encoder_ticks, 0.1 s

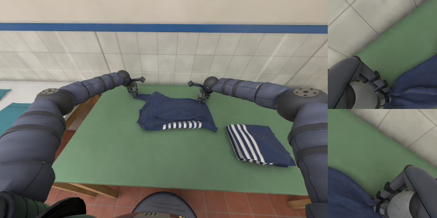R joints 93 21 -116 61 -107 48 -118, 729 -168 17, -3 1 -100, 99 -14 -4, 0, tips 15 40 125, 22 51 126, 6 49 126, -13 47 122, -28 49 109. L joints 84 34 -97 57 69 -50 41, 740 295 17, -3 0 -100, -99 -14 3, 0, tips 16 -40 125, 21 -53 126, 5 -49 126, -13 -47 121, -27 -49 109. Torso joints 607. Head 7 46. Camera 130 10 520, 69 8 -72, 12 -99 0
3112,2291,723,2747,831,2596,705,0,15,40,125,22,51,126,6,49,126,-13,47,122,-28,49,109,3004,2439,946,2695,2831,1482,2512,0,16,-40,125,21,-53,126,5,-49,126,-13,-47,121,-27,-49,109,607,2127,2568

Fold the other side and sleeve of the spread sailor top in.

3111,2290,723,2746,831,2595,705,1,19,75,107,19,31,117,5,38,120,-13,48,122,-28,50,109,3003,2438,946,2694,2832,1483,2512,0,19,-76,107,19,-34,117,5,-38,120,-13,-47,121,-27,-49,109,607,2127,2568
